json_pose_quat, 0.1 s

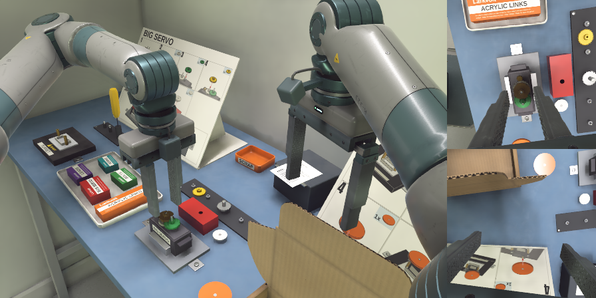R 596 73 199, 0 0 -100, 0 100 0, 128. L 405 281 97, 0 0 -100, 96 27 0, 40. Base. Camera 242 -302 583, 38 76 -52, 90 -45 0
{"right": {"position": [0.596, 0.073, 0.199], "rotation": [0.001, 0.000, -1.000, 0.001], "gripper": 0.128}, "left": {"position": [0.405, 0.281, 0.097], "rotation": [0.000, 0.603, 0.798, 0.000], "gripper": 0.040}, "base": [0.000, 0.000, 0.000]}

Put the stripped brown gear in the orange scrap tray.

{"right": {"position": [0.595, 0.073, 0.199]}, "left": {"position": [0.406, 0.281, 0.093], "rotation": [0.000, 0.603, 0.798, -0.001]}}
